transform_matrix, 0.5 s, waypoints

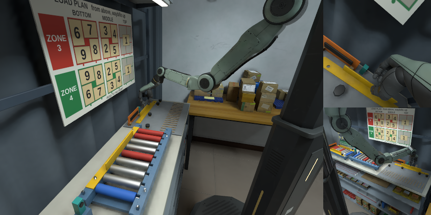R 693 327 930, 0 0 -100, 63 78 0, 20, tips 20 37 148, 30 76 150, 8 75 150, -13 48 80. Base. Camera -343 676 1385, 83 -38 -41, -41 -91 2
matrix: -0.778 0.629 0.000 0.693 0.629 0.778 0.004 0.327 0.002 0.003 -1.000 0.930; gripper: 0.020; thumb: 0.020 0.037 0.148; index: 0.030 0.076 0.150; middle: 0.008 0.075 0.150; ring: -0.013 0.048 0.080
base: 0.000 0.000 0.000

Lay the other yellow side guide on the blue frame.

matrix: -0.778 0.629 0.001 0.693 0.628 0.778 -0.005 0.328 -0.004 -0.003 -1.000 0.899; gripper: 0.009; thumb: 0.019 0.042 0.148; index: 0.030 0.066 0.150; middle: 0.008 0.067 0.150
